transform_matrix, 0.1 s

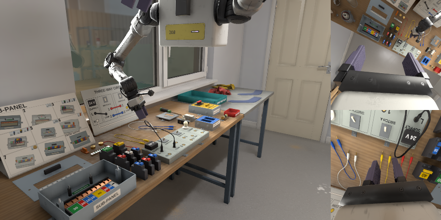R 201 -172 964, -17 38 -91, 92 40 0, 32. L 468 40 1447, 12 -44 -89, -96 -27 0, 94. Base. Camera 1057 553 1336, -79 -54 -29, -56 83 0
right matrix: -0.360 0.918 -0.169 0.201 0.834 0.397 0.382 -0.172 0.418 -0.003 -0.908 0.964; gripper: 0.032
left matrix: 0.238 -0.964 0.116 0.468 -0.860 -0.265 -0.435 0.040 0.451 0.004 -0.893 1.447; gripper: 0.094
base: 0.000 0.000 0.000

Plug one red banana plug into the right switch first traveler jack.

right matrix: -0.252 0.954 -0.159 0.223 0.808 0.299 0.508 -0.191 0.533 -0.001 -0.846 0.949
left matrix: 0.239 -0.964 0.116 0.468 -0.861 -0.265 -0.435 0.040 0.450 0.004 -0.893 1.447
